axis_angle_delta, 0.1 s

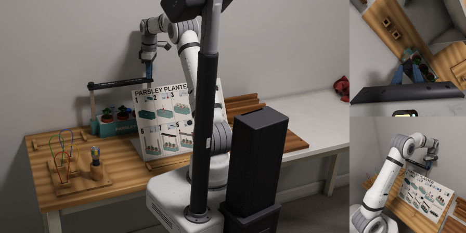R 686 -117 258, 1 0 -100, -73 68 -1, 25. Base. Camera -875 784 984, 74 -50 -46, -55 -84 3

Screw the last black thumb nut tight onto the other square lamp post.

position: 0.0 0.0 0.1; gripper: 3.6
base: 0.0 0.0 0.0
